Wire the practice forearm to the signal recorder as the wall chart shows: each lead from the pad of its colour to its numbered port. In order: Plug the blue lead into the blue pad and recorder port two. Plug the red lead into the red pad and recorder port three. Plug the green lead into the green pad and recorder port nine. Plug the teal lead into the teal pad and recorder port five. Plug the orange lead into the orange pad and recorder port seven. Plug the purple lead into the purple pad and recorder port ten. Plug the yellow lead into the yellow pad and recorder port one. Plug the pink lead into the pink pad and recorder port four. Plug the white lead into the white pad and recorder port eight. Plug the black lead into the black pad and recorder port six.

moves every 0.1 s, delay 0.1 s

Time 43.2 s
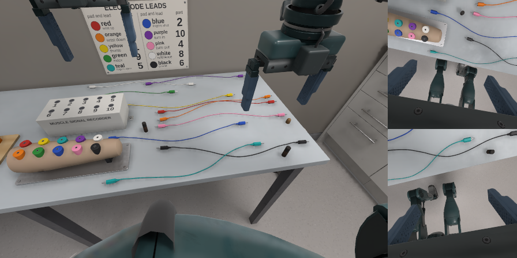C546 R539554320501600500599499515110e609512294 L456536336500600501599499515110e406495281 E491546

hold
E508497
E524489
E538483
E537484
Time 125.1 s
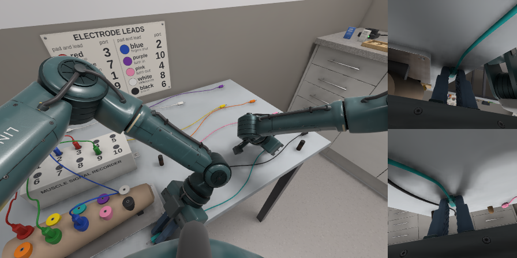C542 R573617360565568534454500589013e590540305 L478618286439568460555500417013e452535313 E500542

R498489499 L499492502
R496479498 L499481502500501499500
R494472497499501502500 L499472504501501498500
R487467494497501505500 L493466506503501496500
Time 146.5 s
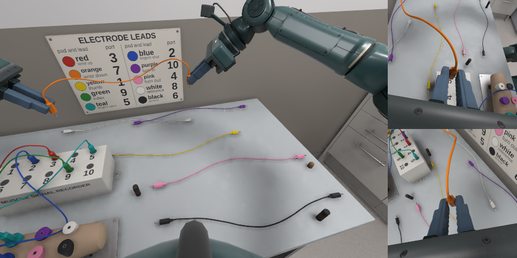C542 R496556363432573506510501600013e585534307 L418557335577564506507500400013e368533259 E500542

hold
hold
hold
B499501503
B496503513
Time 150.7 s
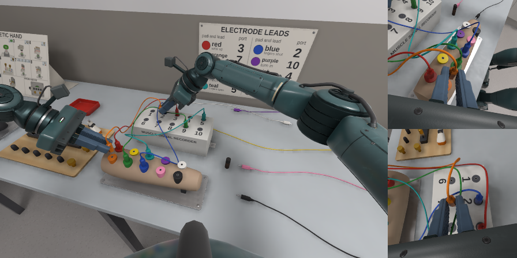C542 R471587371432573507511500599013e561548312 L445584329577564505507499400013e368536261 E500542

hold
hold
R499500500
R498500499
hold
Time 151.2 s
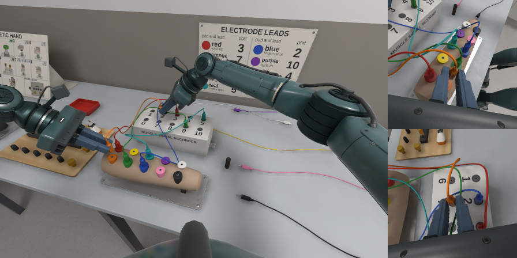C542 R471587371432573507511500599013e561548312 L445584329577564505507499400013e368536261 E500542

R498500499
R498500499
R498500498
R499505499
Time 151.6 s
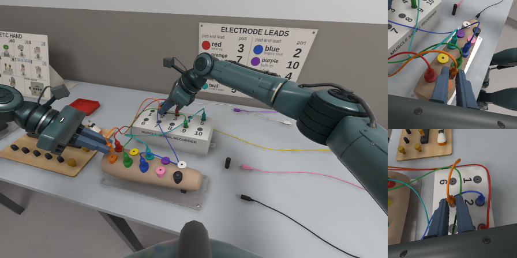C542 R471587370432573507511500599013e561548312 L445584329577564505507499400013e368536261 E500542

R500510500 L499500500
R500512500 L498501501
R499510499 L496503501
R495506499 L495504502
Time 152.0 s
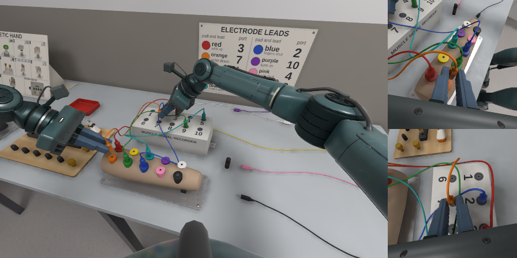C542 R470591370432573507511500599013e560550312 L444584329577564505507500400013e368536261 E500542

R492502499 L495504502
R494501499 L497505501
L499506500
R499502500 L500506500
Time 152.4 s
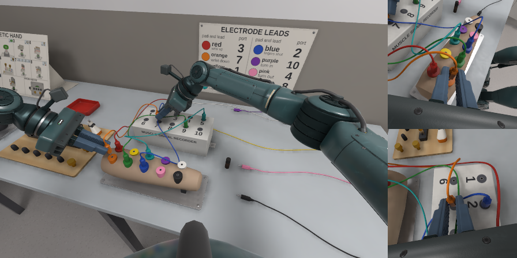C542 R468592370432573507511500599013e559551312 L443586330577564505507500400013e368537261 E500542

R500504500 L500506500
R500505500 L500506500
R500505500 L500505500
R500505500
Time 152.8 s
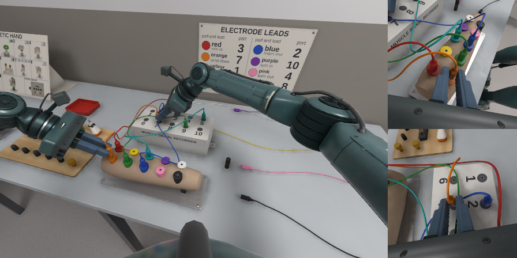C542 R468593370432573507511500599013e558552312 L443589330577564505507500400013e368537262 E500542

L499503500500500501500
hold
hold
R499509501 L499506500
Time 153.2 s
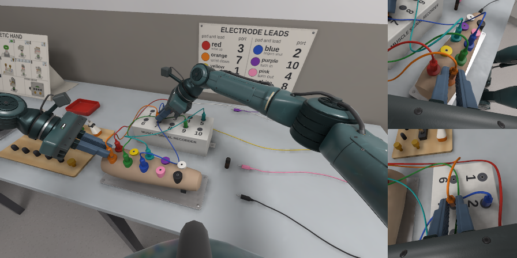C542 R468593370432573507511500599013e558552312 L443589330577564505507500400013e368538262 E500542

R499514500 L499510500
R500517500 L499513500
R500520500 L499514500
R500520500
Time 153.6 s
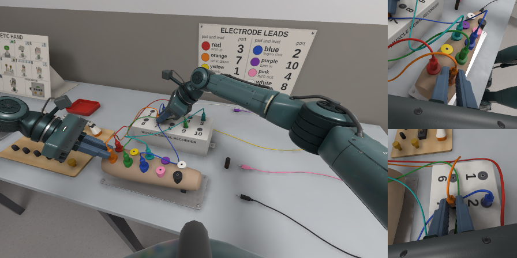C542 R468596371431572508511499599013e558554312 L443591331577563506507501400013e368538263 E500542

R500518500
R499513500 L499506500
R499509500 L499503500
R499505500e497494501 L499501500
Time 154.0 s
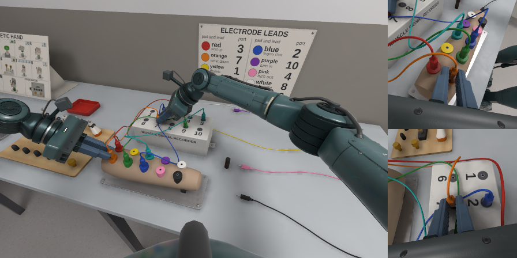C542 R468595370430571508511500599013e559554311 L443592330577563506507501400013e368538263 E500542

R499502500 L499499500
L499498500
hold
hold
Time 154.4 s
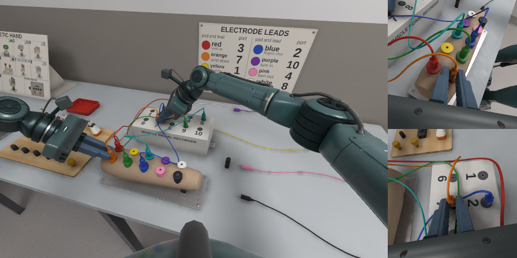C542 R468595370432573507511500599013e558552311 L443591330576564505507500400013e368538262 E500542

R500508500
R500513500
R500518500
R500522500
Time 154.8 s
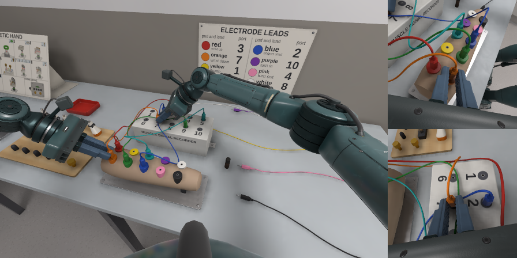C542 R468595370431572508510500599013e558553312 L443591330576565506507501400013e368538262 E500542

R500523500
hold
hold
R501519500
R501514500
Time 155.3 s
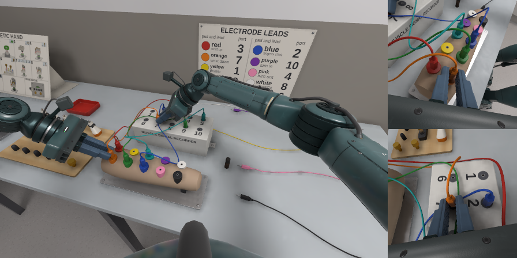C542 R468596370429570508510499599013e559555312 L443591330576565506507501400013e368538263 E500542

R501508500
R500503500
R500500500
R500499500
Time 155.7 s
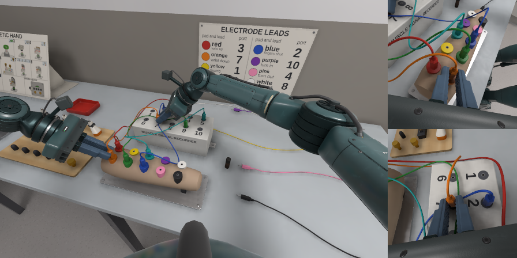C542 R468596370431572507510500599013e558554311 L443591330576564505507500400013e368538262 E500542

hold
hold
R500499500500500499500
R500499500500500499510
R500498500500500500507
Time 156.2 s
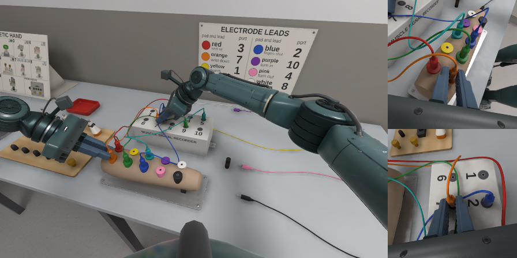C542 R468596370432573507510500599013e558553311 L443591330576565505507500400013e368538262 E500542

R500497500
hold
hold
hold
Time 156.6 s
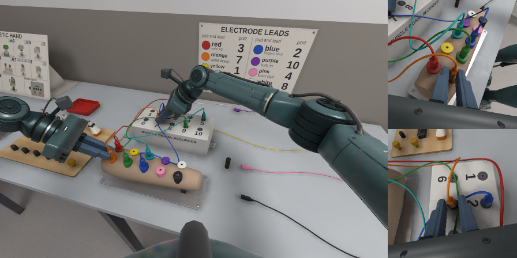C542 R468595370432573507511500599020e558553311 L443591330576565505507500400013e368538262 E500542

hold
hold
R500499500
R500497500
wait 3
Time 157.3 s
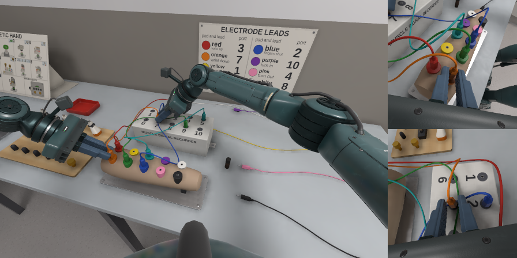C542 R468594370432573507510500599020e558552311 L443591330576565505507500400013e368538262 E500542

R500500500500500500480
hold
hold
hold
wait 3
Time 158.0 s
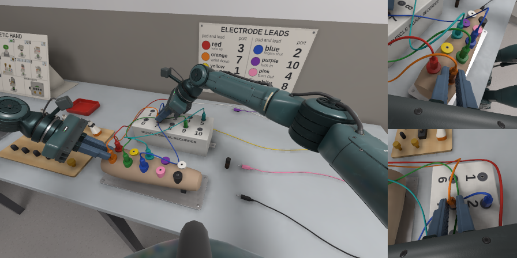C542 R468594370432573507510500599014e558552311 L443591330576565505507500400013e368538262 E500542

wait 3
R500507500
R501513500
R501520500
R501525500
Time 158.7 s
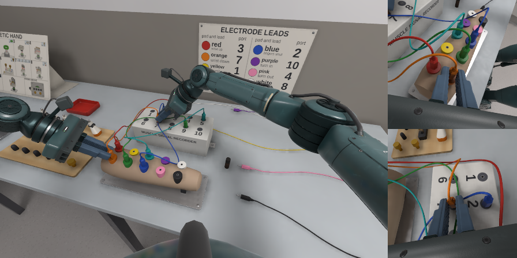C542 R468594370431572507510500599013e558553311 L443591330576565506507500400013e368538262 E500542

hold
R502523500
hold
R501517500
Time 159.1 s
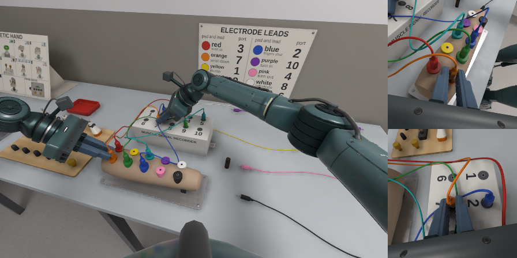C542 R468596370429571507510500599012e558555311 L443591330576565506507501400013e368538262 E500542

R501511500
R501504500e498494501
R501499500e500490501
R501496500e500493501
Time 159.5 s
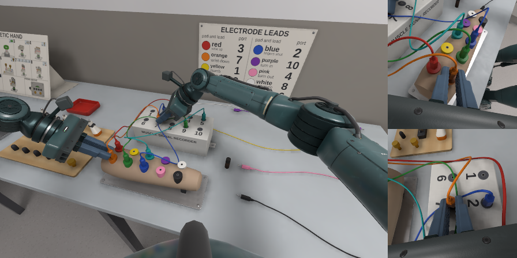C542 R468596370431572507510500599012e558553311 L443591330576564505507500400013e368538262 E500542

R501495500e501497500
hold
hold
R501496500500500500510 L499499500500500500510
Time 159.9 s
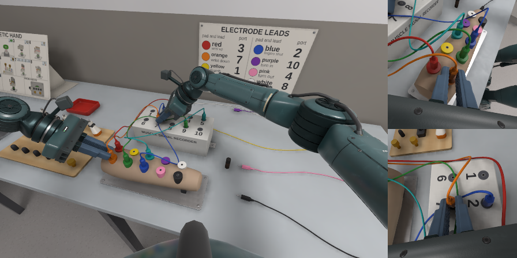C542 R468596370432573507510500599011e558552311 L443591330576564505507500400013e369538262 E500542

R501496500500500500509 L499499500500500500507
hold
hold
hold
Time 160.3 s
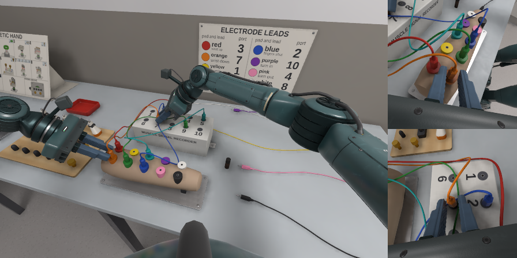C542 R468595370432573507510500599020e558552311 L443591330576564505507500400020e368538262 E500542

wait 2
R501499500 L499499500
R502496500 L498496500
R505488499 L494489499
R508480499 L492483499
R510471499 L493478500500500501500
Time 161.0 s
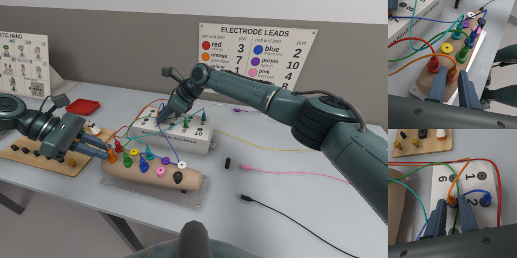C542 R469593370432573507511500599020e560551311 L441589330576564505507500400020e368538261 E500542

R513466498500501499508 L495476502500501502508
R523471496500501495500 L500480505500502505500
R534480495499501492500e523478498 L504487509500503508500e507486517
R545489493498501490500e530480495 L507493513499505511500e510483524
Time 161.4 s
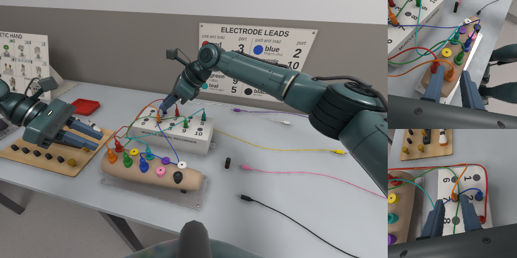C542 R476580369435576508512500599028e567544312 L440580331574567504505500400028e368536261 E500542

R551495491498501489500e533484493 L509497515499506513500e513487529
R554498491498502488500e533486491 L510499515500506514500e515487529
R555499491498502487500e531487489 L510499515501505514500e517485528
R555500491498501487500e528488489 L509499515501505514500e518486526
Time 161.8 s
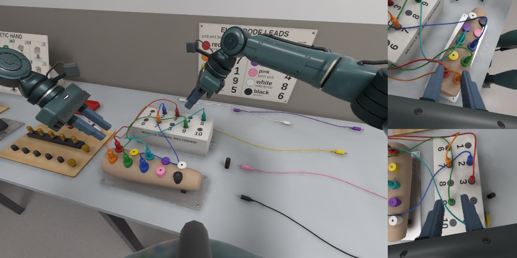C542 R498577365449585508515500599028e581536308 L443578337560580498497500400028e374529272 E500542

R555499491498501487500e526488488 L509499515501506514500e520485526
R556499491498502487500e525489487 L510499515501506514500e522483525
R556499491497502487500e522489487 L510499515501505514500
R555499491497502487500 L509499515502505513500
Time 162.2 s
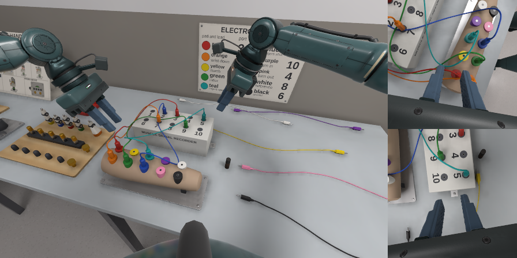C542 R522576361466594506517500598028e593531302 L448577343542591495489500401028e383522284 E500542

R555499491497502487500 L509498515503506513500
R556499491497502487500 L509498515503506514500
R556500491497501487500 L509499515503506514500
R555500491497501487500e517493485 L510499515503506514500
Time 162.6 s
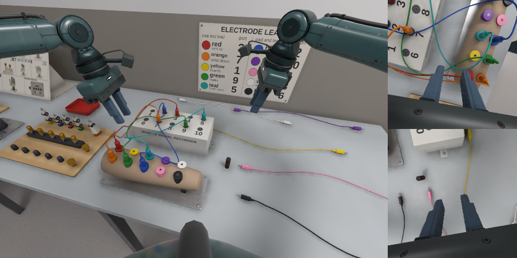C542 R547575357485599503521500598028e602528296 L452576350522597496480500402028e394517293 E500542

R555499491497502487500e515492486 L510498515503505513500
R555499491497502487500e514494486 L509498515504505513500
R555499491497502487500 L509499515504506513500
R556499491497502487500 L510499515504506513500
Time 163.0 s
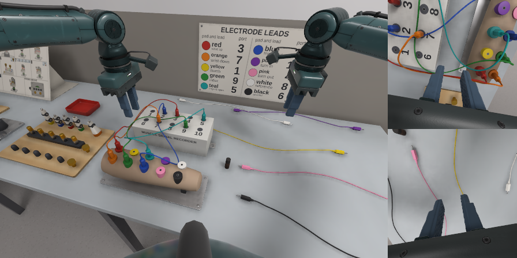C542 R571575353504600499523500597028e610525289 L456576356501600500472500404028e407513300 E500542

R556499492497502487500 L510498516505506513500
R555500491497502487500 L509498515505506513500e531493509
R555499491496502487500 L509499515505506513500
R555499491496502487500e508497489 L510498515506505513500
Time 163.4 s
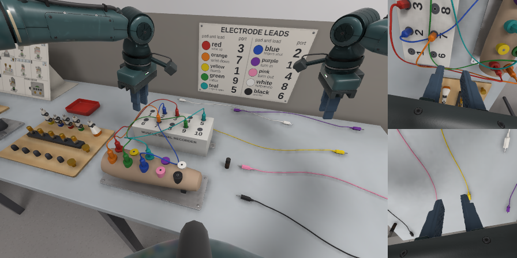C542 R596575349523597494526500596028e615526283 L461575363482598507463500407028e420510305 E500542

R554499491497502488500e508497489 L510499515506505513500
R555499491497502488500 L510499515506506512500
R556499491496502487500 L510499515506506512500
R555499492496502487500 L509498516507506512500
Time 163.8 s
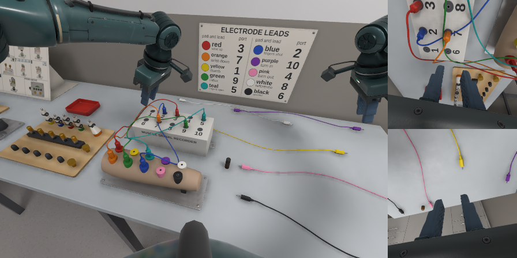C542 R621574345540591488529500596028e619525278 L465574370464592518456500410028e433510308 E500542

R556499491496502487500 L509498516507506512500
R555499491496502487500e503500495 L510498515507506512500
R555499491496502487500 L510499515507506512500e522510503
R552499492496501488500 L509499514507506511500e518511503
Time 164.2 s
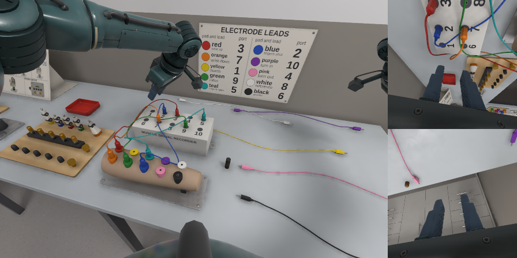C542 R645574341556581481533500595028e621527276 L469574376450581530448500414028e445512309 E500542

R547499493496501489500 L508499513507505510500e515512503
R535499495498501492500 L507499510505504507500e510510502
R523500497499501495500 L505500506503502504500e506507501
R510500499499500497500 L501499503502501502500e503503501
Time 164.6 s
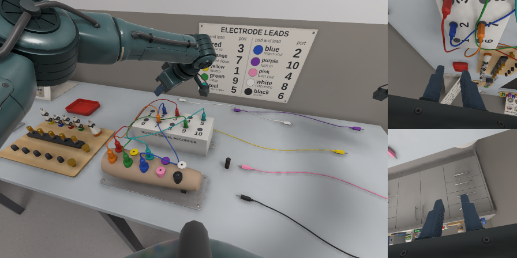C542 R665573337567570475535500594028e621528276 L473573382442570541442500419028e451516310 E500542

R502499500
hold
R500500500 L500500500
hold
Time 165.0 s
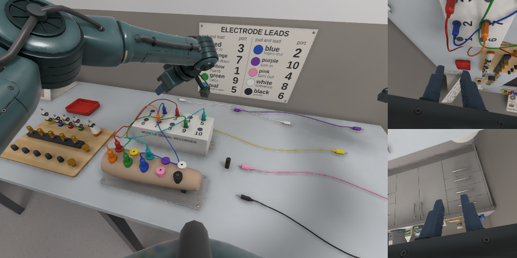C542 R668572337569568474535500594028e621528276 L473573382441568543441500419028e452517310 E500542

B500496506
B501489516
B502481527
B503475535
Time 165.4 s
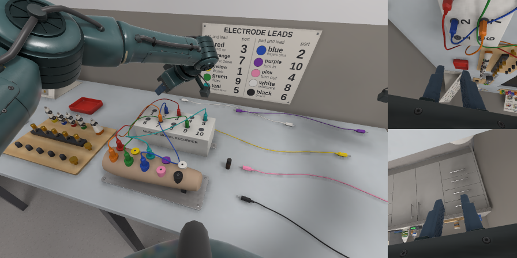C542 R668572337569568475535500594028e621528275 L473573382441568543441500419028e452517310 E500542

B504471542
B504469545
B504469545
B503471541
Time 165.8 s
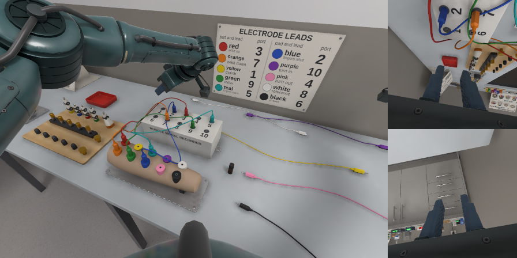C542 R668573337569568474535500594028e620528274 L473573382441569543441500419028e452517311 E500542

B502476534
B502482525
B501490515
hold
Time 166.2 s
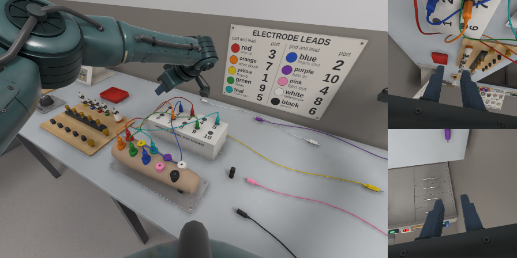C542 R668573337569568474535500594028e620528276 L473573382441568543441500419028e452517310 E500542

hold
hold
hold
hold
hold
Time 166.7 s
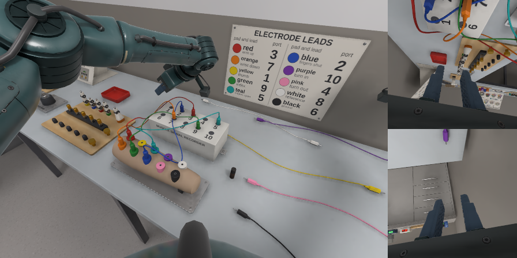C542 R668573337569568474535500594028e621528276 L473573382441568543441500419028e452517310 E500542

R500508500
R500518499
R501531499
R501542499
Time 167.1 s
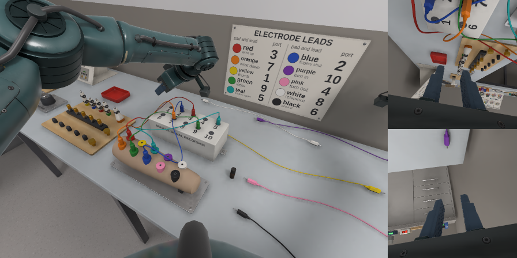C542 R668578337569568474535500594028e621529276 L473573382441568543441500419028e452517310 E500542

R501549499
R501550499
R500546499
R500539499e494515510
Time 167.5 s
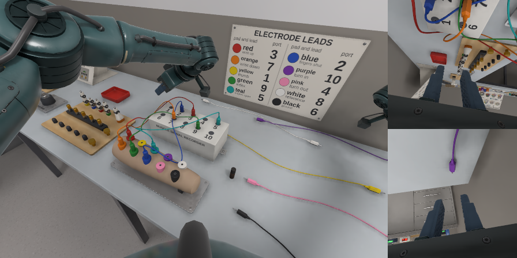C542 R668600336569568474535500594028e620538279 L473573382441568543441500419028e452517310 E500542

R500526500
R500515500
R500507500500501500500
hold
